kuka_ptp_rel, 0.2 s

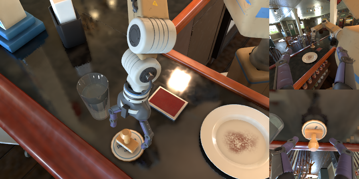R joints -28 118 5 92 -55 9 63, 365 -616 61, 20 -19 -96, 71 71 0, 91, tips 0 -54 146, 0 53 146. L joints 61 63 -22 132 -35 34 -170, 283 113 387, 2 -100 -7, -99 -1 -11, 126, tips 0 75 146, 0 -74 147. Torso joints 689. Camera 663 -607 696, -57 3 -82, 12 99 -4

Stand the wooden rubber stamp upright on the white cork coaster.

R: PTP_REL {A1 8.56, A2 1.29, A3 -1.43, A4 3.67, A5 -5.78, A6 1.95, A7 0.74}
R: GRIP(91.3)
